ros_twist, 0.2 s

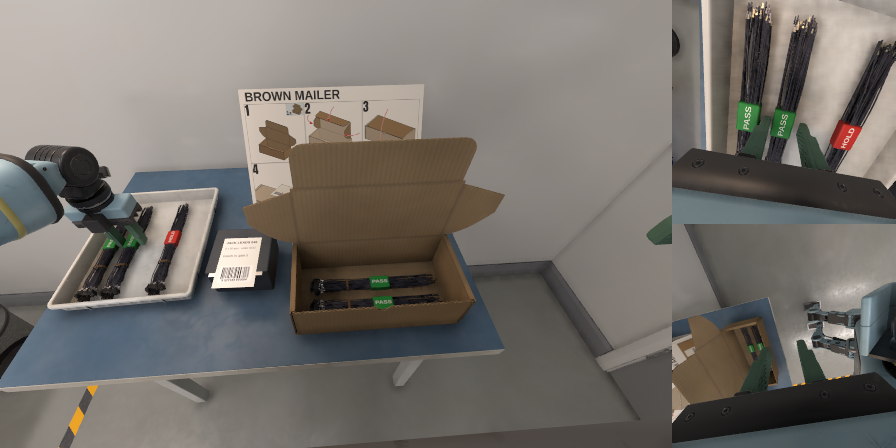R 284 -259 373, 0 0 -100, -100 0 0, 36. L 620 441 25, 1 0 -100, 4 -100 0, 37. Base. Camera 193 -5 526, 66 -4 -75, -6 -100 0

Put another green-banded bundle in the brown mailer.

right_twist: {linear: {x: 0.000, y: 0.000, z: 0.000}, angular: {x: 0.00, y: 0.00, z: 0.00}}
right_gripper: {position: 0.036}
left_twist: {linear: {x: 0.001, y: 0.001, z: -0.016}, angular: {x: 0.00, y: 0.00, z: 0.00}}
left_gripper: {position: 0.037}
cmd_vel: {linear: {x: 0.000, y: 0.000}, angular: {z: 0.00}}
